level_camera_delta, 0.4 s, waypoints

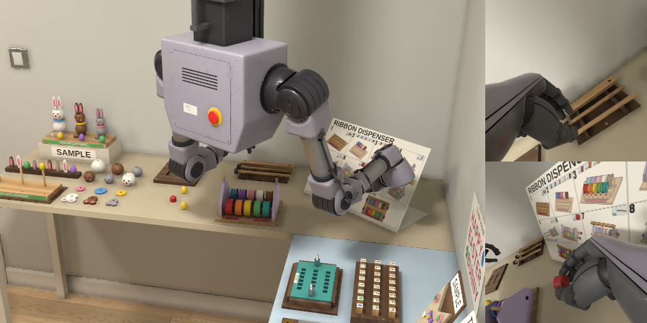R 351 894 1876, -88 40 26, 39 31 87, 16, tips 15 32 124, 22 64 125, 5 62 125, -12 43 56, -28 40 51. L 31 892 2170, 4 98 17, -23 17 -96, 20, tips 15 -29 125, 22 -65 126, 5 -64 125, -11 -40 67, -27 -37 59. Base. Camera 1849, 0 40 92, 100 0 0

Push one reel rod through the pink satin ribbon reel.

R500500500500500500485t501520493i499489496m500489496r500500500l500500500 L529580546500498500501t500500500i500501500m500500500r500499500l500500500 B500500500
